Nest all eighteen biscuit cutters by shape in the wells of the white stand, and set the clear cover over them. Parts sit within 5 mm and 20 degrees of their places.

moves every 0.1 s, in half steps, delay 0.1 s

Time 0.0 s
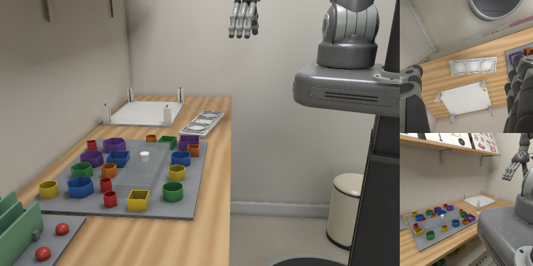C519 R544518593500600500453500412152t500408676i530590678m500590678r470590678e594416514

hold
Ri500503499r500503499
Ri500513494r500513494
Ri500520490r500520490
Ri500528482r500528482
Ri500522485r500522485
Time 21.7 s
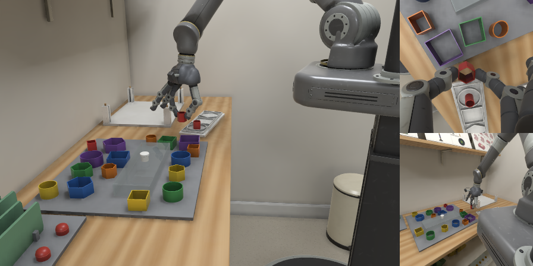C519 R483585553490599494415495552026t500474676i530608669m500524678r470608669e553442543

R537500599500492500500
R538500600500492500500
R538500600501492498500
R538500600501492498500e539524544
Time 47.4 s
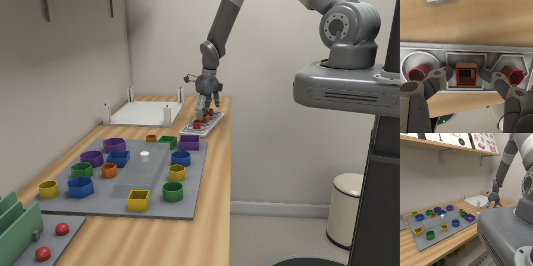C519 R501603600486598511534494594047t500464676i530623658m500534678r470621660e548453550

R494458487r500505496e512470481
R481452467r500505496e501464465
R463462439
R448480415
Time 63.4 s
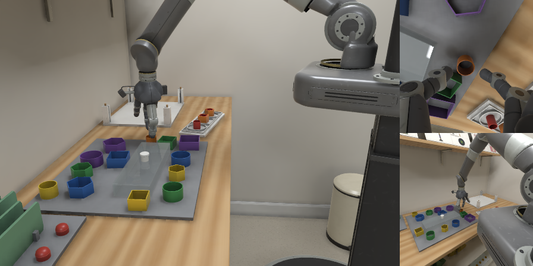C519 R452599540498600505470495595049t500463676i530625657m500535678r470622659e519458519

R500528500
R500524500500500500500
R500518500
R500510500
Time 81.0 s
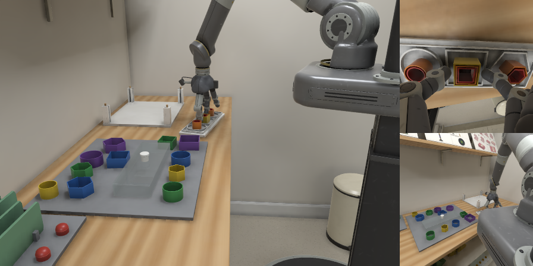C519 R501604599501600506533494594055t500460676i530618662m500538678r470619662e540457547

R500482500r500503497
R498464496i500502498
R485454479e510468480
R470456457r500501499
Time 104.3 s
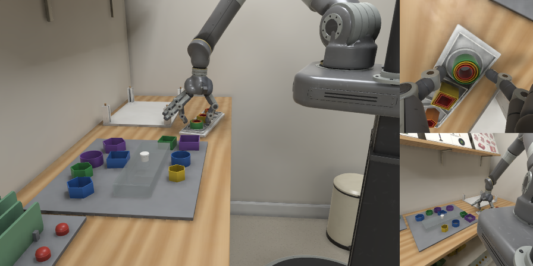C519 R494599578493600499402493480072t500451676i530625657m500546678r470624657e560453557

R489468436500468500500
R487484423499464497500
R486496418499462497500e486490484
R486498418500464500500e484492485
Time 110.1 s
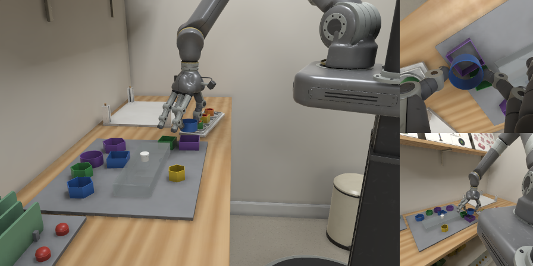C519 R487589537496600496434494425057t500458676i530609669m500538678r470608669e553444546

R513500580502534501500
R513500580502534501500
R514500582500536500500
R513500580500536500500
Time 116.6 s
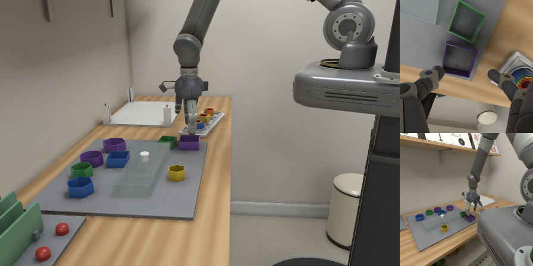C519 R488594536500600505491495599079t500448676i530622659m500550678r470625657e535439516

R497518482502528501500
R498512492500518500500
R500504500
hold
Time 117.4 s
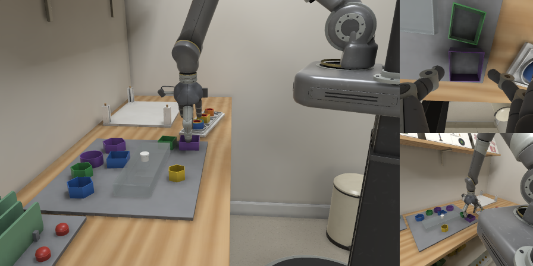C519 R487599534500600505505495600079t500448676i530622659m500550678r470625657e530442514

R502530501
R500524500
R500518500
R500510500
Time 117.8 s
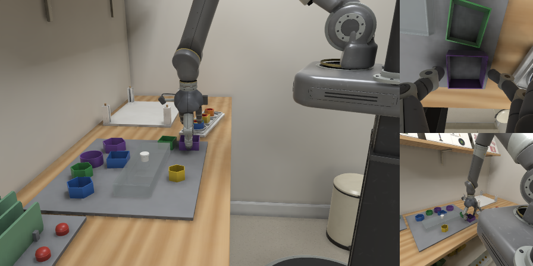C519 R487605534500600505505495600079t500448676i530622659m500550678r470625657e527446515

hold
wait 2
Rt500505500i500503497m500495500
hold
Rt500505500m500495500
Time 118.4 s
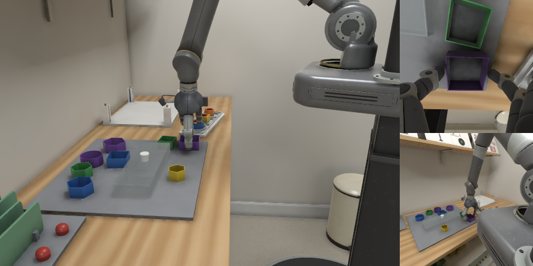C519 R488605534500600505505495600076t500449676i530622660m500548678r470625657e527446515

Rt500505500i500503497m500495500
Rt500505500m500495500
Rt500505500m500495500
Rt500502500i500503497m500497500r500499501
Rt500503499i500500499m500495499r500494505
R499496494i500498502r500493506
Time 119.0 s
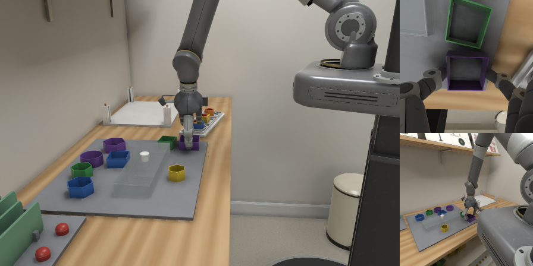C519 R488605534500600505505495600067t500454676i530620661m500544678r470624657e527446515

R497490486t500504499i500498502m500493499r500492506
R496488473i500499501m500494499r500492506
R493492455i500499501r500493505
R490498444r500493505
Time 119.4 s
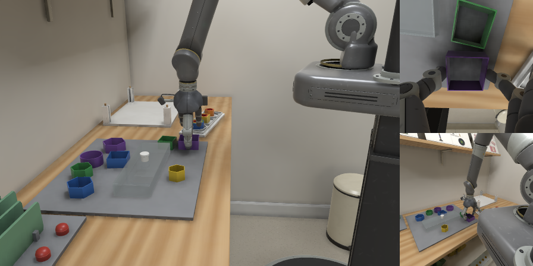C519 R487603529500600505505495600066t500454676i530617664m500543678r470615665e527445510

R490502444
R492506457
R496510476
R498510489
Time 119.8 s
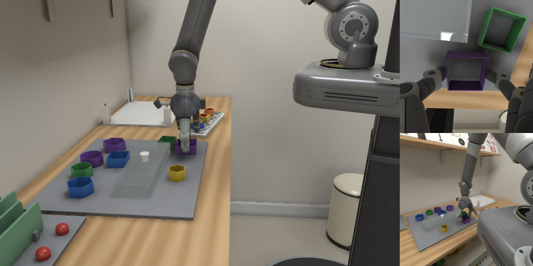C519 R485604519500600506505494600066t500454676i530616664m500543678r470609669e525445504

R499506497
hold
hold
Rt500503500m500496500
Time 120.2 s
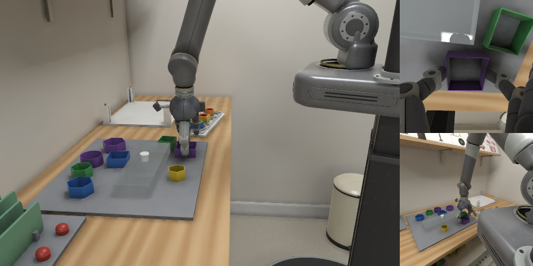C519 R485605518500600505505495600067t500454676i530616664m500544678r470609669e524446504

Rt500501500m500499500
Rt500499500m500501500
Rt500498500m500502500
Rt500496500m500503500
Rt500495500m500504500
Rt500495500i500504497m500505500r500507495
Rt500497500i500506495r500511492
Ri500506495r500512491
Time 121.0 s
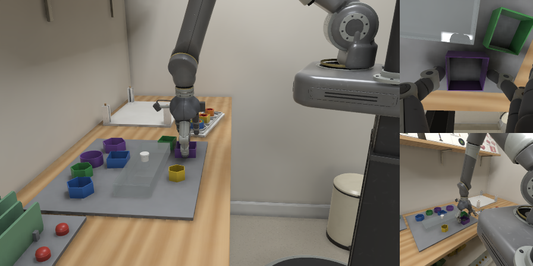C519 R485605518500600505505495600077t500449676i530618663m500549678r470612667e524446504

Ri500505495r500509493
R500498500i500504496r500506495
R500484500
R499468497i500505496
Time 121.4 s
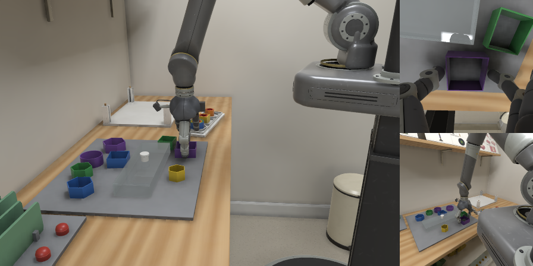C519 R485604518500600505505495600078t500448676i530620661m500550678r470623658e525445503

R500454486500506500500r500501499
R498448470500512500500
R492458442500518500500e522474462
R489476417500522500500
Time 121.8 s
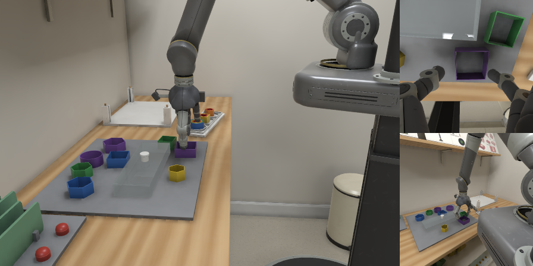C519 R484594511500600505514495599079t500448676i530625657m500550678r470624657e530438498

R486490403498522499500
R487496402499522497500
R487500404500524500500
R489502405500522500500
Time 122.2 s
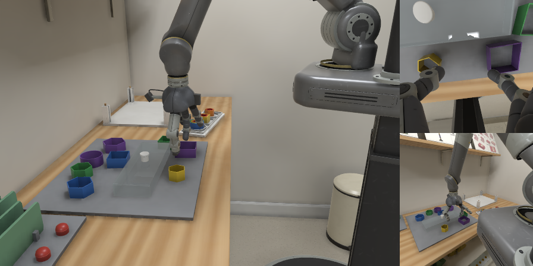C519 R481593492502600505529495596079t500448676i530625657m500550678r470624657e530438487

R489506417500518500500
R491510433500516500500
R495514456500512500500
R495518478500508500500
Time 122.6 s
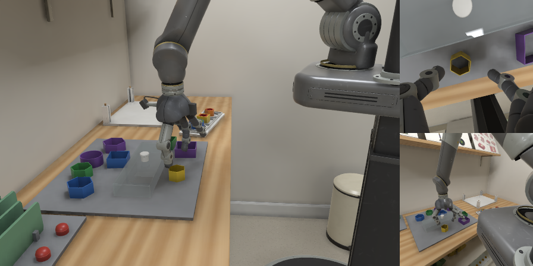C519 R479595475503600505543494590079t500448676i530625657m500550678r470624657e529441472

R498512492
hold
hold
R502500501
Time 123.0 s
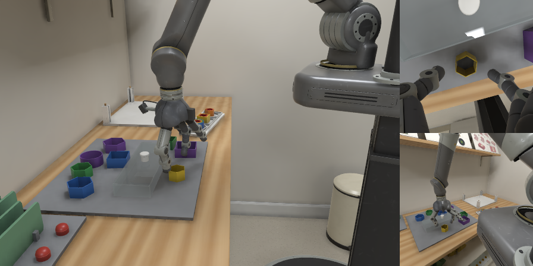C519 R479596474503600505544494589079t500448676i530625657m500550678r470624657e528442472

R500502500t500504500m500496500
R502512501t500511500m500489500
R502522501t500503500i500498502m500495500r500498502
R500530500t500502500i500499500r500501500
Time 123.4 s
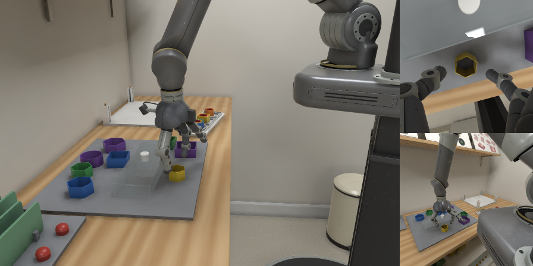C519 R479599474503600505544494589066t500454676i530625657m500543678r470624657e526444471

R499530502t500505500m500496500
R500526500t500504500i500499501m500495500r500499500
R500518500499500502500t500503500i500503497m500497500r500500499
Rt500502500i500504496m500497500r500501499
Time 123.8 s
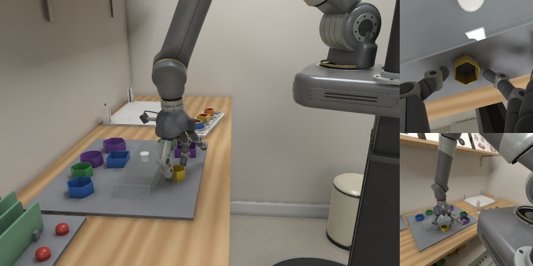C519 R479604474503600505544494590060t500457676i530621661m500540678r470622659e523447471

R502502501t500504499i500500499m500495499r500501499
Rt500502500i500503497m500498500r500504496
Rt500504499i500502498m500495499r500501499
Rt500503500i500507494m500497500r500505495
Rt500504500m500496500r500505495
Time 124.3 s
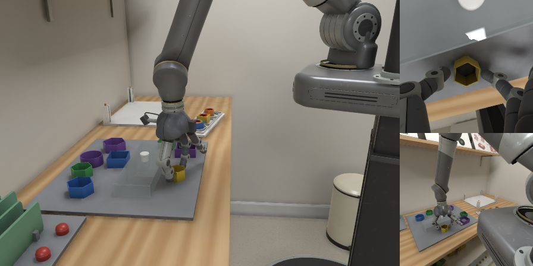C519 R479605474502600505544495590053t500460675i530618663m500536677r470619662e523447471

Rt500504501m500496501
Rt500504501m500496501
Rt500504500m500496500
Rt500505500m500495500
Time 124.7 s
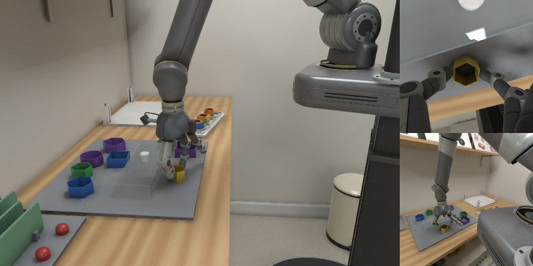C519 R479605474502600505544495590044t500464676i530625657m500532678r470619662e523447471

Rt500502499m500497499
Rt500503499i500497503m500494498r500502498
R500496500i500494505r500499500
R500482500t500504499i500493506r500499501
R501464503i500494505r500499500
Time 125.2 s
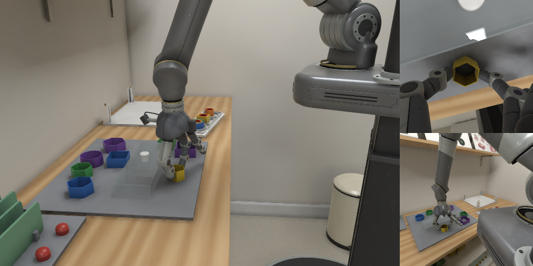C519 R479604474502600505544495590042t500465676i530621660m500530678r470616665e523447471

R503444507500496500500i500494505r500501499
R504432517500490500500e539454525
R510446551501480498500i500498501m500494499r500502498
R516468586501472498500
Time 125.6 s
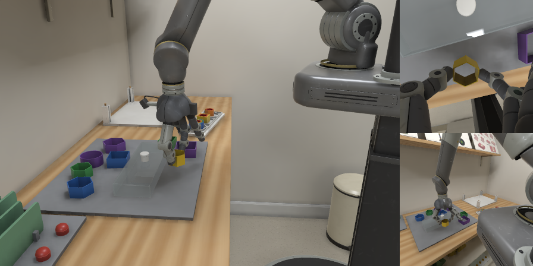C519 R480591479501600505537494593042t500465676i530614666m500530678r470612668e531437477

R521488601498468499500
R522496604498468499500
R523500605501468498500
R522500604501468498500
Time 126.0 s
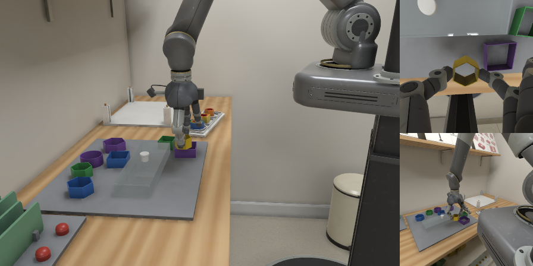C519 R484589499501600505516495599042t500465676i530609669m500530678r470609669e533435488

R522500604500468500500
R521500606500468500500
R521500606500468500500
R521500601500468500500
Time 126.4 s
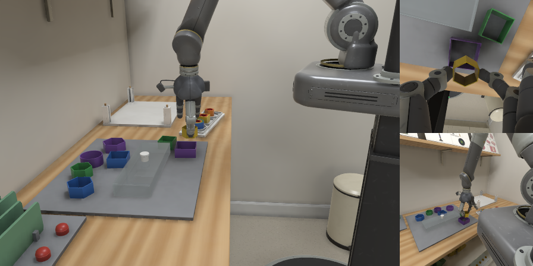C519 R489589525499600505487495599042t500465676i530609669m500530678r470609669e537434508

R522498604500468500500e527504577
R522498604500466500500e530508576
R522500604502466501500e530510571
R520500603502468501500
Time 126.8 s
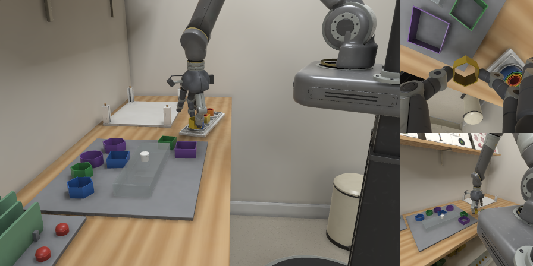C519 R494589548498600505462495592042t500465676i530609669m500530678r470609669e544436524

R522500604501468498500
R523500605501468498500
R522500604500468500500
R520500603500468500500
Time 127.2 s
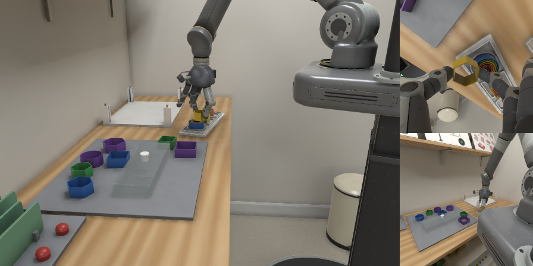C519 R499589571497600504440495580042t500465676i530609669m500530678r470609669e551440539

R522500604500468500500
R522500604502468501500
R522500604502466501500
R520500603500466500500
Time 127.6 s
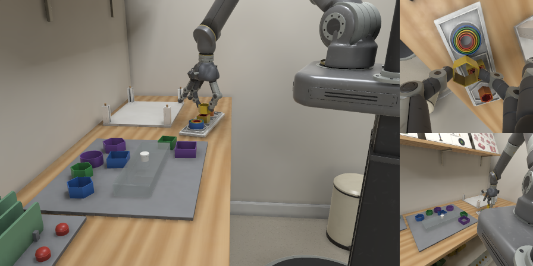C519 R503589593496600503422495562042t500465676i530609669m500530678r470609669e559446552

R520500603500468500500
R519502600502470501500
R518506587502472501500e532546546
R514510571500476500500e525544539
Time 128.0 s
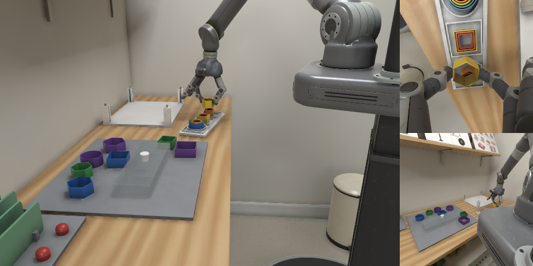C519 R508590615495600502409495542042t500465676i530609669m500530678r470609669e566456563

R510516547502484501500
R504518524502490501500
R500512507
hold
